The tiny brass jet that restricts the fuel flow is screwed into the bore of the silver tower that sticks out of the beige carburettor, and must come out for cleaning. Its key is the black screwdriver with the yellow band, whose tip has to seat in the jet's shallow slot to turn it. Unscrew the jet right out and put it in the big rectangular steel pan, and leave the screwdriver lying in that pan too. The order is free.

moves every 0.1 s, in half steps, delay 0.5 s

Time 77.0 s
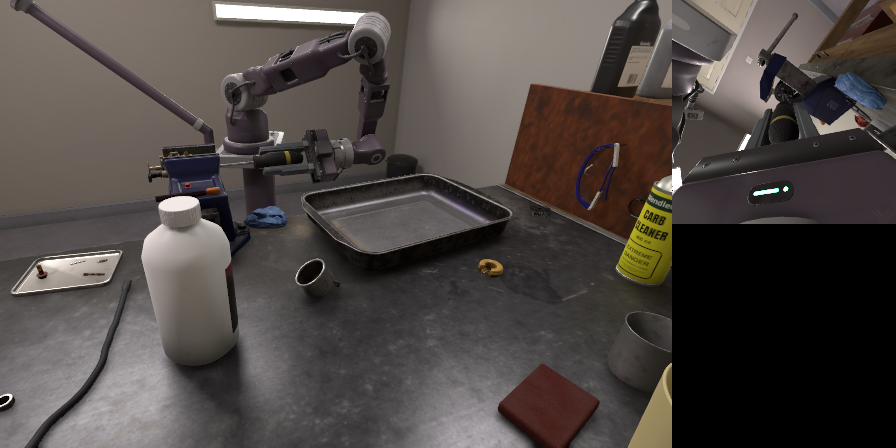C527 R463561442408500461526574439034e516501451

R496496501
hold
R496496501
R496496500
R496498500
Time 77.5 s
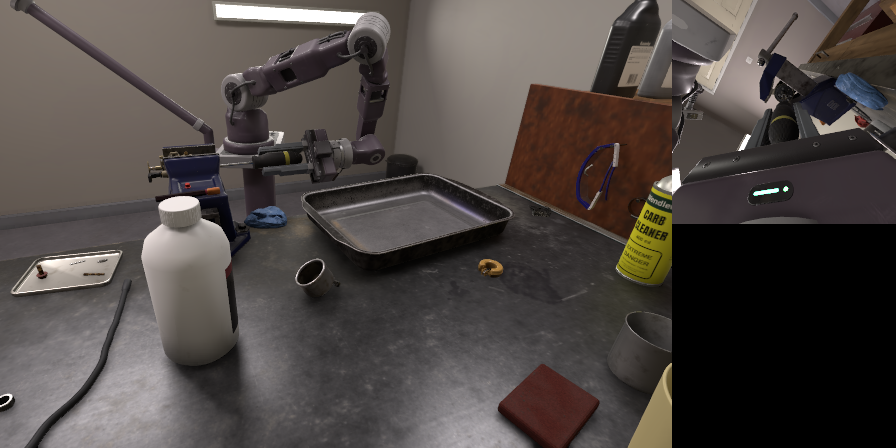C527 R462561442408500461526574439034e516501451

R497502499
R499502498
hold
hold
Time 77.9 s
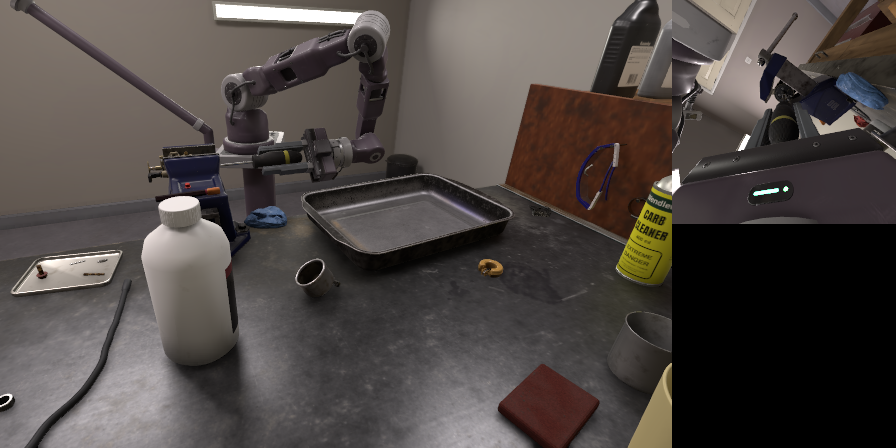C527 R462561442408501460527575439034e516500451

hold
R500500500539500517500
R500500500578500533500e482520455
R499500498599500542500e481520454
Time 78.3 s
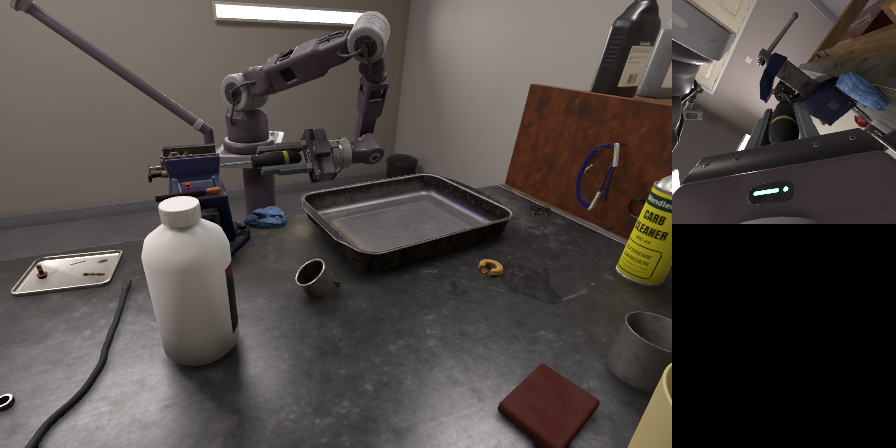C527 R462561442408500461526575439034e516501451

R499500498601500543500e487514468
R499500498601500543500e495506487
R500500500601500543500e500500500
R500500500601500542500e500500500
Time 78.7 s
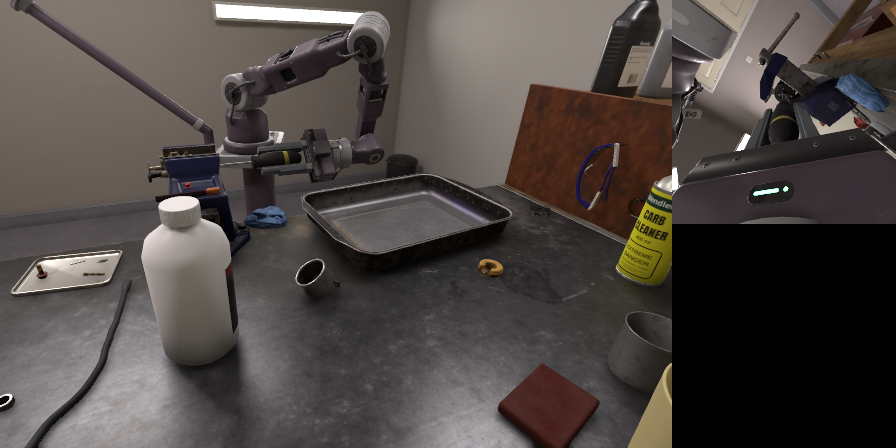C527 R462561442408500461521585452034e515502447

R500500500601500543500e499500498
R500500500601500543500e500500500
R500500500601500543500e501500504
R500500500601500542500e500500500
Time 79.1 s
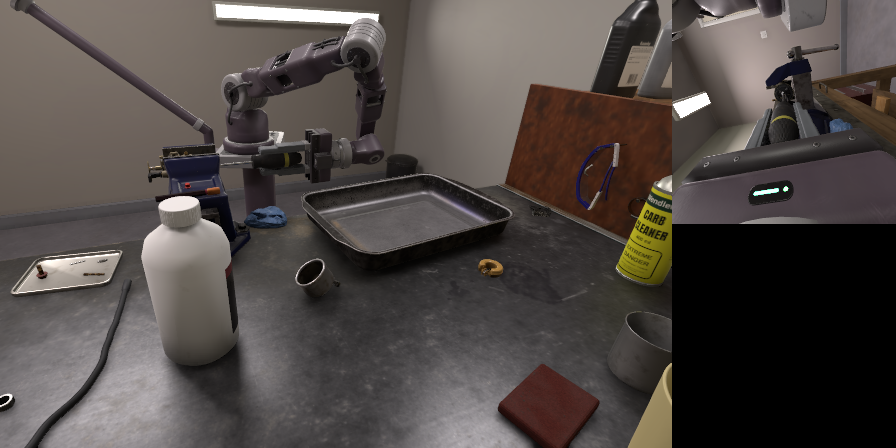C527 R462561442408500461488595529034e513504443

R500500500599500542500e500500500
R500500500601500543500e501500504
R500500500601498543500e499502498
R500500500601500543500e499502496
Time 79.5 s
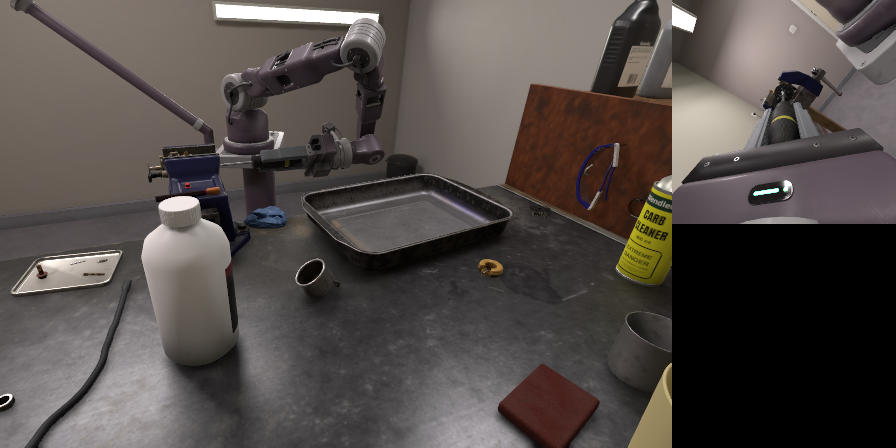C527 R462561442408500461465546582034e513504443

R500502500599500542500e500502500
R500502500580500533500e503496507
R500500500556498523500e502498506
R503500501530498511500e501498502
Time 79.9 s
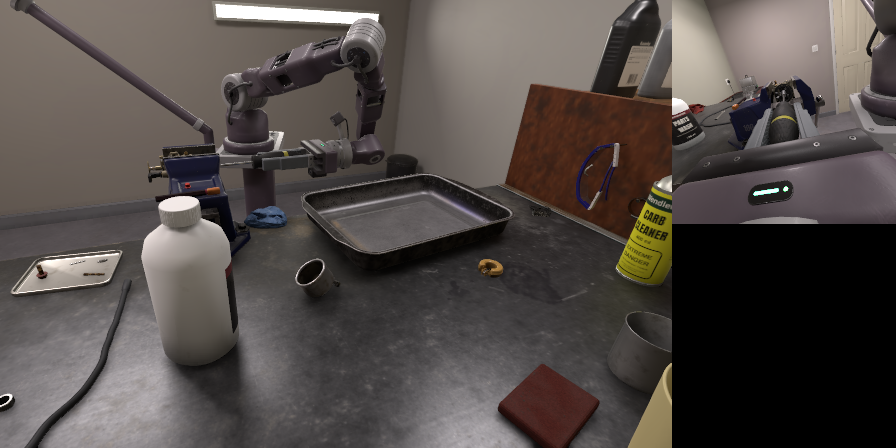C527 R462561442408500461462481590034e513504443

R505500502510500503500
R505500502478500489500
R503500501452500478500e507490519
R500500500422500467500e512488530
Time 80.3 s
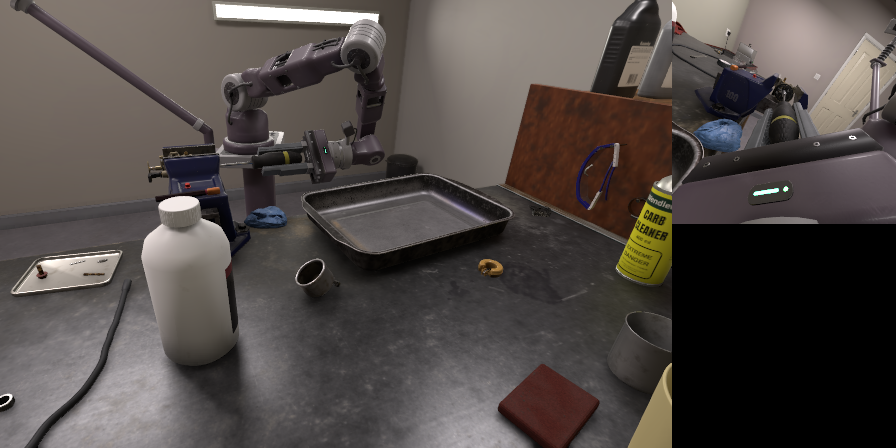C527 R462561442408500461476422557034e513504443

R500498500401500458500e510490526
R501498502388500452500e506494515
R501500502387502450500e501498504
R500500500387502450500e499500498
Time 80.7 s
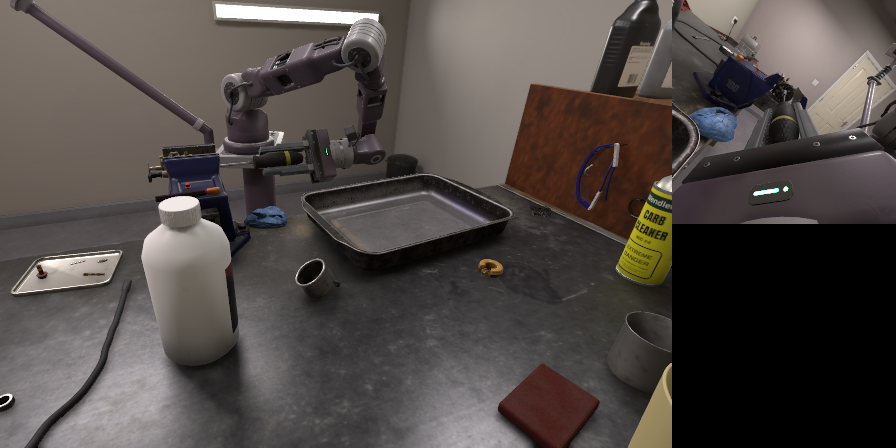C527 R463561442408500461473426561034e514503445

R500500500387502450500e500500500
R500500500388500452500e500502500
R500500500386500451500e501502502
R500500500386500451500e499502498
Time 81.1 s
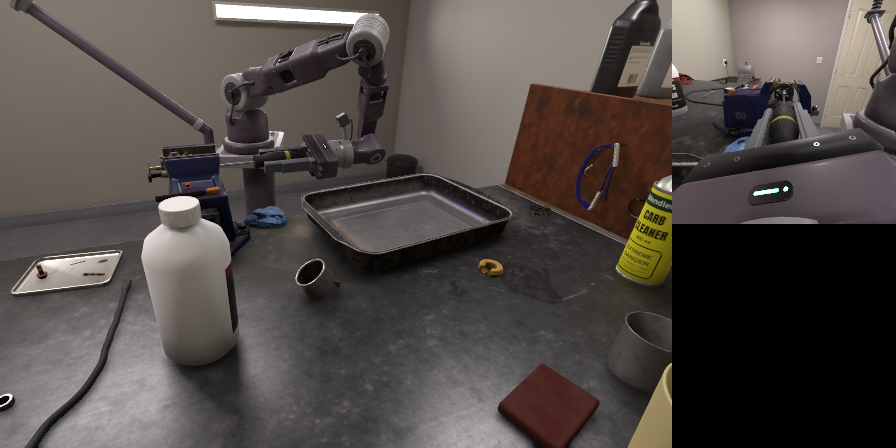C527 R463561442408500461461501592034e515502449

R500500500387502450500e500500500
R500500500387502450500e499500498
R499500498386500451500e501498502
R499500498387500450500e503498507
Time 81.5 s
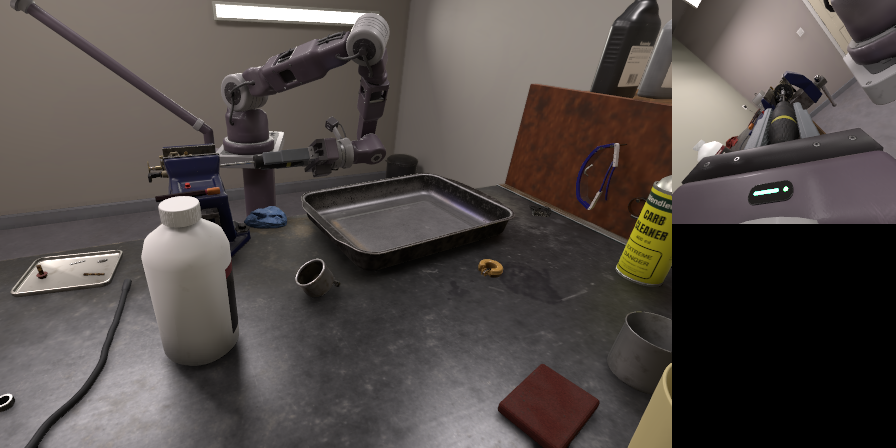C527 R463561442408500461472570566034e516502449

R500500500395500454500e508494520
R500500500432500469500e507494519
R500500500471500488500
hold
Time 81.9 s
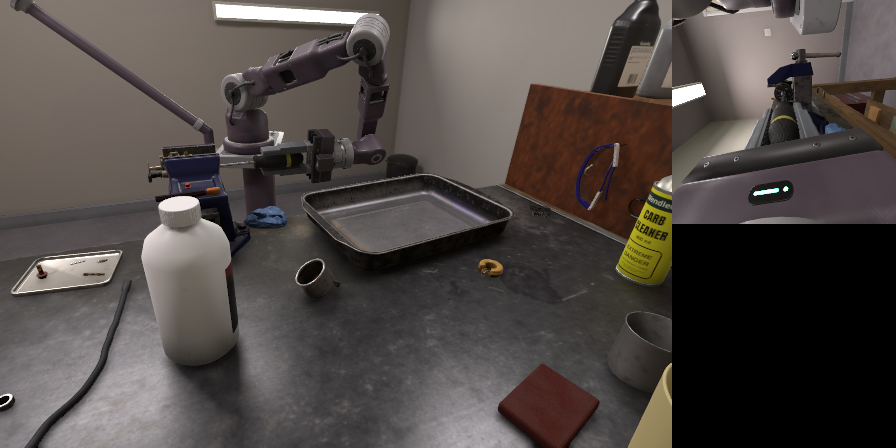C527 R463561442408500461507598484034e516502449

hold
R498500501
R496500500
R496498500
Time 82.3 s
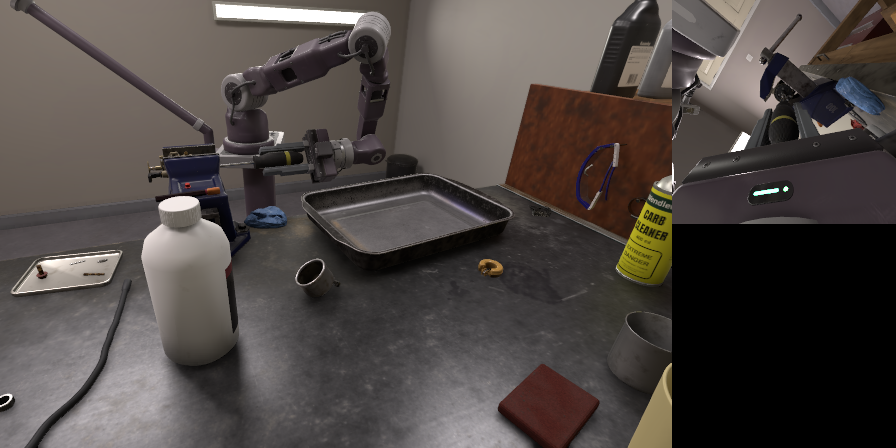C527 R462561442408500461526574439034e517501452

hold
R498496501
R496496501
R496496501
hold
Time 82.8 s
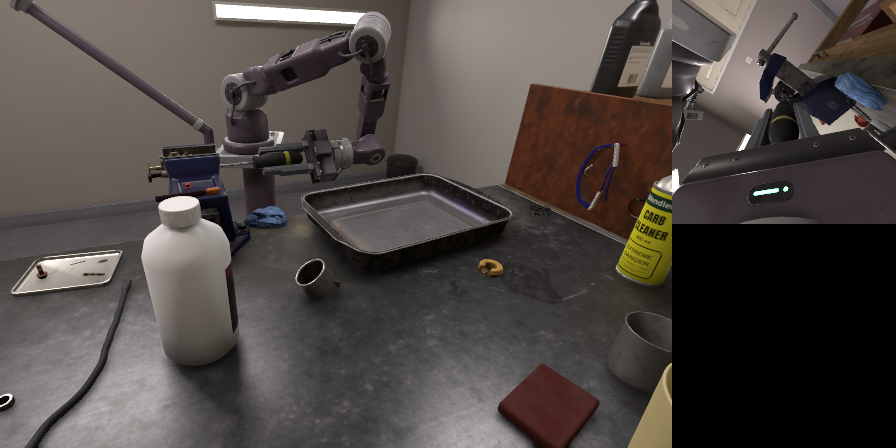C527 R462561442408500460526574439034e517501452

R500500500
R499502498
hold
hold
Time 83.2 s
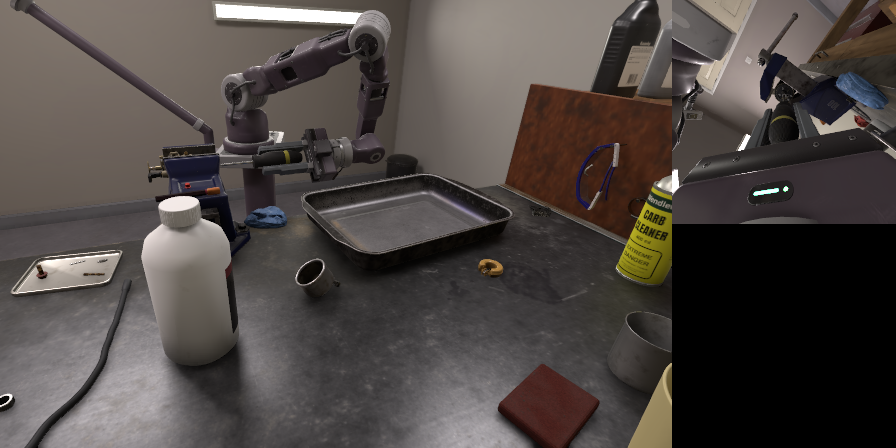C527 R462561442408501460527575439034e516500452

hold
R500500500539500517500
R500500500578500533500e484518455
R500500500599500542500e477524442
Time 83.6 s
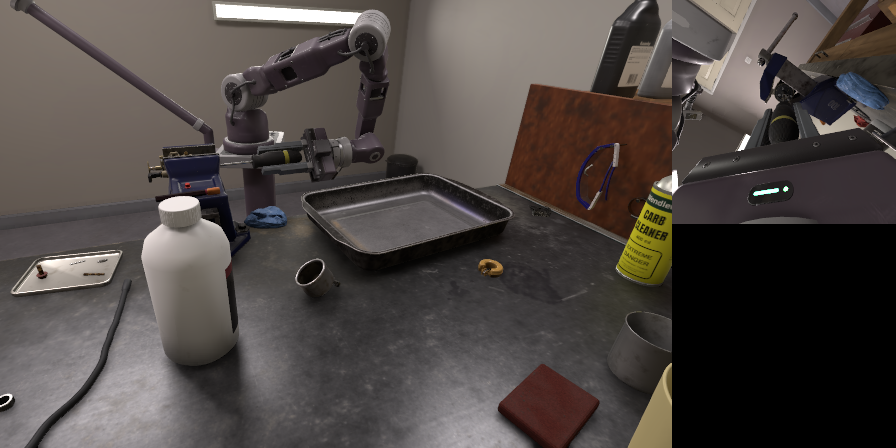C527 R462561442408500461527575439034e516500452

R499500498601500543500e484518459
R499500498601500543500e493508483
R499500498601500543500e498502494
R500500500601500543500e500500500
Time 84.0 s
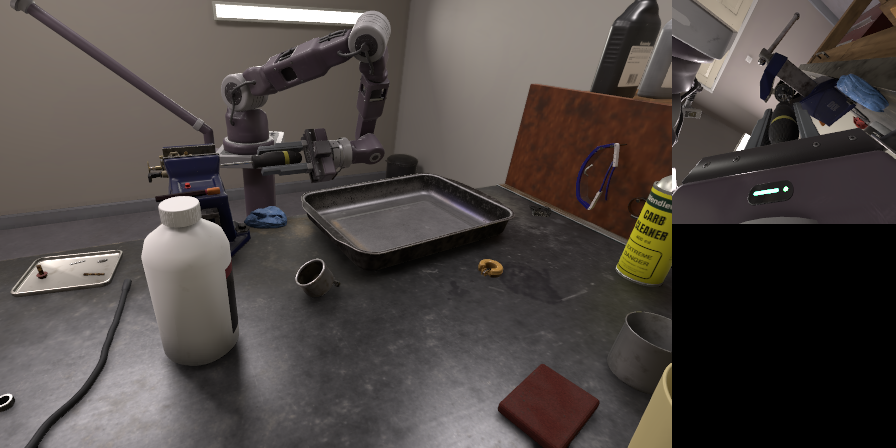C527 R462561442408500460518590460034e515502448

R500500500601500543500e501500504
R500500500601500542500e502498506
R500500500601500542500e499502498
R500502500601500543500e499504498
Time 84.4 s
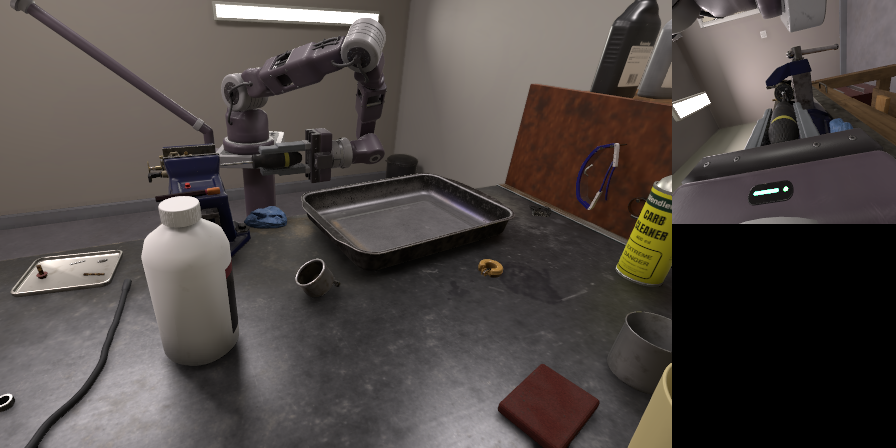C527 R462561442408500461492598520034e513504443

R500502500601500543500e503502501
R500500500601500543500e500502500
R500500500601500543500e499500498
R500500500601498543500e500500500
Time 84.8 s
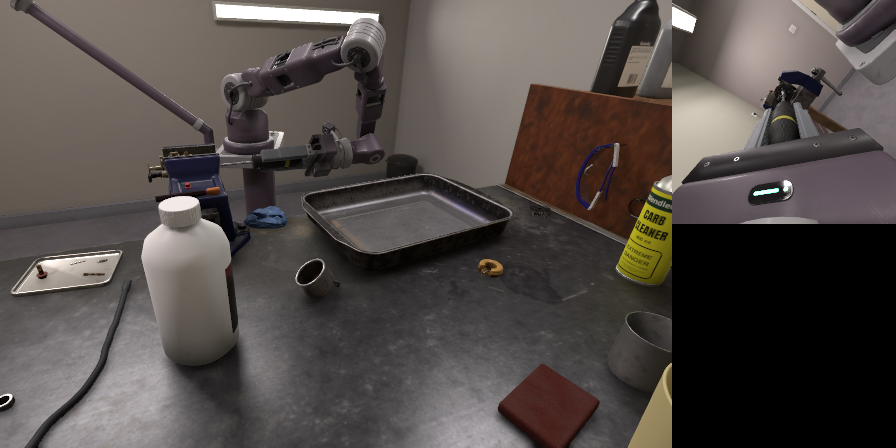C527 R462561442408500461467555577034e513504443

R500500500599498542500e502498506
R500500500580498533500e499500498
R500500500556498523500e499500498
R503500501530500511500e501500502
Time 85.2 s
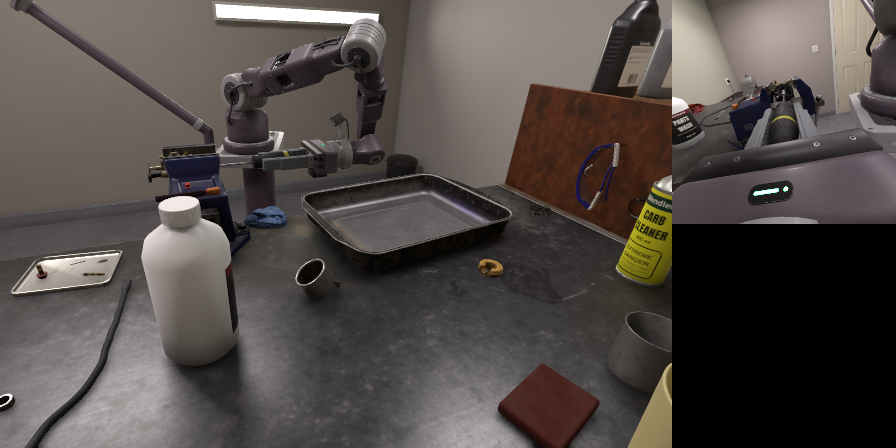C527 R462561442408500461463472588034e513504443

R505500502508500503500
R505500502479500491500
R503500501452500478500
R500500500422500467500e513484533
